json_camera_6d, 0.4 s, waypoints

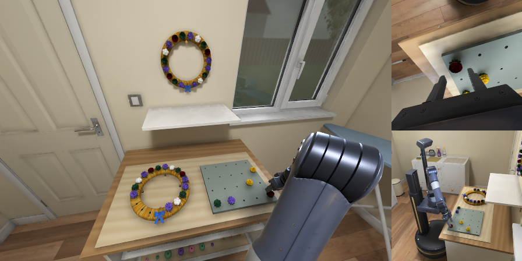R 402 303 678, -7 65 76, -98 9 -16, 54. Base. Head -10 30. Camera 691, 0 -87 -50
{"arm": {"position": [0.402, 0.303, 0.678], "rotation": [0.167, 0.758, -0.631, -0.984, 0.085, -0.157], "gripper": 0.054}, "base": [0.000, 0.000, 0.000], "head": [-0.175, 0.524]}

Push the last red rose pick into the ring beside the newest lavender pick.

{"arm": {"position": [0.401, 0.317, 0.686], "rotation": [0.166, 0.758, -0.631, -0.984, 0.085, -0.157], "gripper": 0.054}, "base": [0.000, 0.000, 0.000], "head": [-0.175, 0.524]}
